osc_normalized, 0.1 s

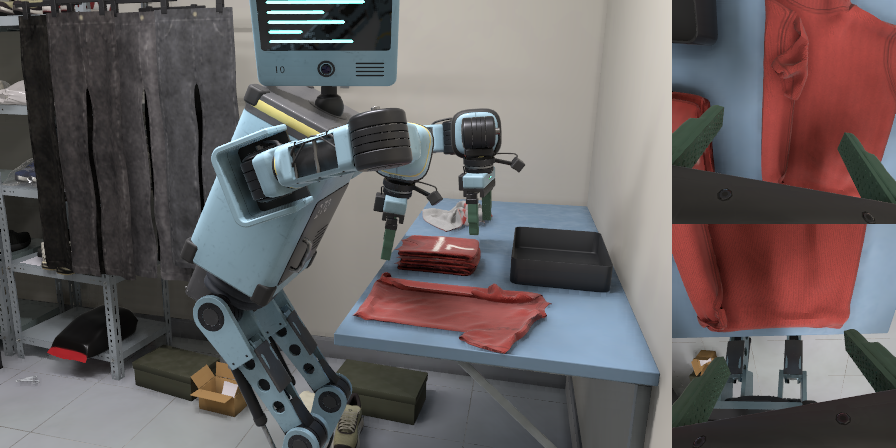R 282 -106 971, -17 6 -98, 17 -98 -9, 109. L 477 4 1010, 8 5 -100, -16 -98 -6, 109. Base. Camera 567 -1427 1361, -29 93 -25, 96 29 0

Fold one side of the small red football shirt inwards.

[0.003, -0.036, 0.017, -0.039, 0.008, 0.022, -1.00, -0.022, 0.037, 0.025, -0.032, 0.029, -0.017, -1.00, 0.000, 0.000, 0.000]
